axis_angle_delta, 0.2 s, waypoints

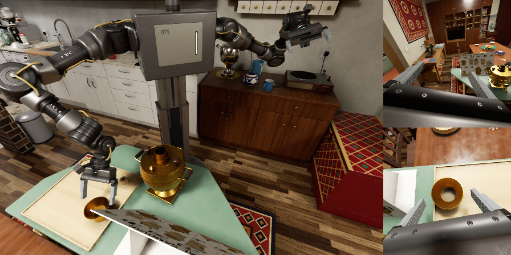R 473 -461 94, 47 -30 -83, -54 -84 1, 110. L 445 399 556, 80 -58 -15, -59 -72 -37, 110. Base. Camera 956 -260 713, -75 28 -60, 36 93 -1

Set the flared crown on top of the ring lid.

right position: 0.1 -0.1 -0.3; rotation: 0.98 -0.19 0.02 0.1
left position: 0.0 -0.1 0.0
base: 0.0 0.0 0.0
